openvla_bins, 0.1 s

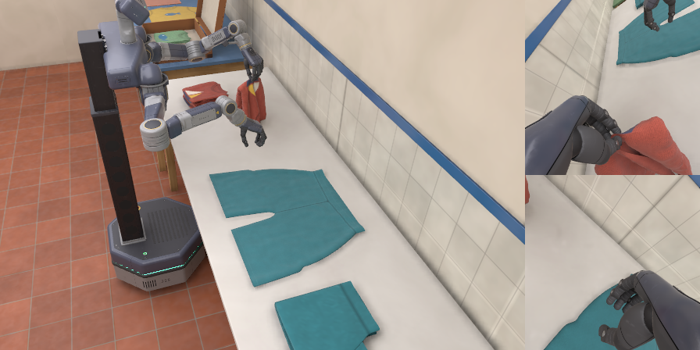R -45 -135 1897, -2 79 62, 91 -25 34, 31, tips 15 24 124, 21 70 125, 4 70 125, -13 70 122, -27 72 110. L -52 -463 2170, -2 78 63, -70 -46 54, 0, tips 17 -44 123, 21 -58 126, 3 -53 125, -12 -49 122, -28 -51 109. Base. Camera 1226, 1 -79 -62

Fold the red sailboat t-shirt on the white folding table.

128 128 128 128 128 128 84 128 128 128 128 128 128 128 128 128 128 128 128 128 128 128 132 128 128 127 121 123 1 128 128 128 128 128 128 128 128 128 128 128 128 128 128 128 128 128 128
